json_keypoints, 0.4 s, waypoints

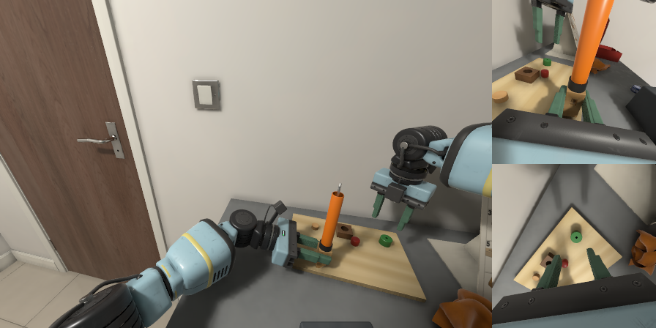R 637 -368 103, 0 0 -100, -79 -61 0, 48. L 574 -189 51, -19 -96 -20, -98 19 0, 28. Base. Camera 223 0 466, 90 0 -45, 0 -100 0
{"right": {"points": [636.8, -368.6, 222.6, 664.0, -347.1, 102.7, 610.0, -389.1, 102.5]}, "left": {"points": [597.2, -73.3, 74.8, 550.8, -184.1, 51.3, 598.1, -193.4, 51.5]}, "base": [0.0, 0.0, 0.000]}

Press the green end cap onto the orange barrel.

{"right": {"points": [643.0, -388.6, 172.6, 673.1, -371.9, 52.7, 612.9, -404.3, 52.5]}, "left": {"points": [597.6, -73.4, 73.6, 564.9, -186.7, 49.3, 584.5, -190.7, 49.3]}, "base": [-0.1, -0.2, 0.000]}
